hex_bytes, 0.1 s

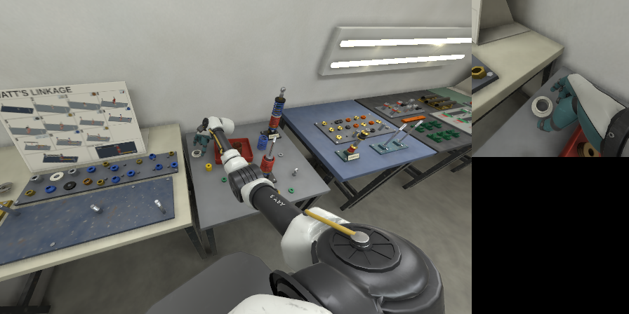R -170 594 597, -34 91 -25, -58 0 82, 50, tips 15 3 124, 15 92 126, 6 44 74, -10 40 66, -21 39 60. Base. Head -32 43. Camera 636, 3 74 68, 100 -5 0

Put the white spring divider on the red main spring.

7FF8058648008008008658018178008007ED800800800800800800800800800800800800800800800
